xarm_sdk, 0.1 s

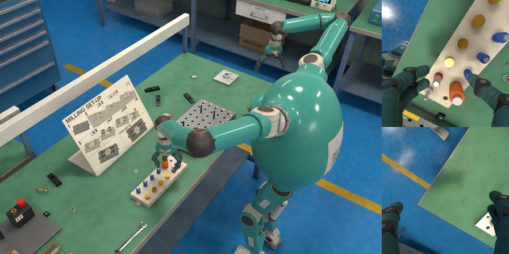R 284 -398 191, 1 1 -100, 78 63 1, 126, tips 0 -75 146, 12 74 147, -12 74 147. L 350 422 93, -5 -3 -100, 86 51 -5, 58, tips 0 43 146, 12 -32 147, -12 -32 147. Base. Camera -370 1297 1311, 43 -62 -66, -82 -58 1
right.set_servo_cartesian([284.2, -397.7, 191.1, 179.3, 0.0, 128.7])
right.set_gripper_position(850)
right.move_thumb(0.0, -75.0, 145.6)
right.move_index(11.5, 73.7, 146.7)
right.move_middle(-11.5, 73.7, 146.7)
left.set_servo_cartesian([350.4, 421.5, 93.0, -177.0, -0.1, 120.5])
left.set_gripper_position(389)
left.move_thumb(0.0, 43.1, 146.1)
left.move_index(11.5, -31.7, 147.0)
left.move_middle(-11.5, -31.7, 147.0)
base.move(0.0, 0.0, 0.0)

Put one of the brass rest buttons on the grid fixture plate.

right.set_servo_cartesian([284.3, -397.9, 191.0, 179.3, 0.0, 128.7])
right.move_thumb(0.0, -74.9, 145.6)
right.move_index(11.5, 73.6, 146.8)
right.move_middle(-11.5, 73.6, 146.8)
left.set_servo_cartesian([350.6, 428.8, 74.7, -177.3, -0.2, 120.5])
left.set_gripper_position(302)
left.move_thumb(0.0, 33.7, 146.1)
left.move_index(11.5, -25.8, 147.0)
left.move_middle(-11.5, -25.8, 147.0)
base.move(-0.1, 0.1, 0.0)
